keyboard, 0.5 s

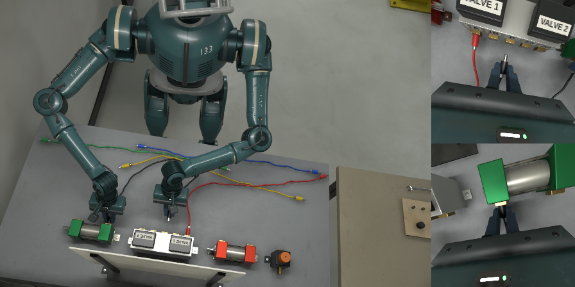R -243 1291 297, -5 95 -31, -99 -1 12, 13. L -34 1249 314, -4 93 -36, -99 0 12, 13. Base. Camera 1343, 9 90 42, 99 -10 0

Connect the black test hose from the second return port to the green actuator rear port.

R> d1 w7 x13 L> x13
